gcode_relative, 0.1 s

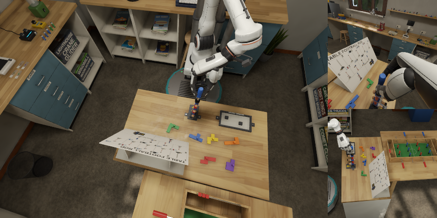R 558 19 310, 43 2 -90, 10 -99 3, 6, tips 22 47 176, 22 85 178, 9 64 89, -14 61 80, -31 59 72. Base. Camera 947 -27 958, -38 -15 -91, -23 97 -6

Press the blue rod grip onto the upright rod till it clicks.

G91 G1 X-0.3 Y0.7 Z-3.6 A0.0 B0.0 C0.0 S0.0
